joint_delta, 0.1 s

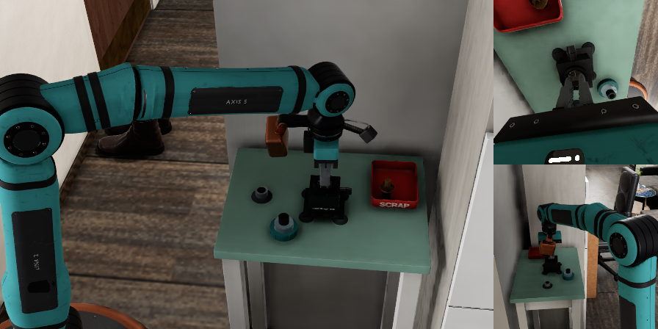R joints 0 5 100 0 75 -156, 700 0 88, 0 0 -100, -40 -91 0, 11. Camera 255 -959 1065, 21 72 -66, 94 -32 -6

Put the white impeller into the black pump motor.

R500500500500500500522
